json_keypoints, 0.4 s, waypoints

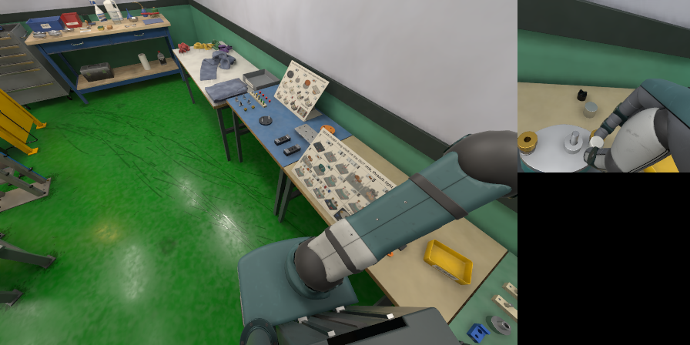R 214 -577 171, 38 -11 -92, -27 -96 0, 4, tips 15 33 124, 16 60 125, 6 45 63. Base. Camera 12 158 818, 59 -12 -80, -20 -98 0
{"arm": {"points": [168.1, -564.0, 281.4, 217.3, -565.2, 171.3, 210.7, -588.3, 171.2], "thumb": [15.4, 33.2, 123.8], "index": [15.6, 59.7, 125.2], "middle": [6.3, 44.9, 62.8]}, "base": [0.0, 0.0, 0.000]}

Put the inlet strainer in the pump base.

{"arm": {"points": [181.2, -535.4, 199.0, 229.6, -536.9, 88.8, 224.8, -556.3, 88.7], "thumb": [16.0, 40.3, 121.8], "index": [16.7, 52.6, 123.1], "middle": [6.3, 44.9, 62.7]}, "base": [-0.1, 0.0, 0.000]}
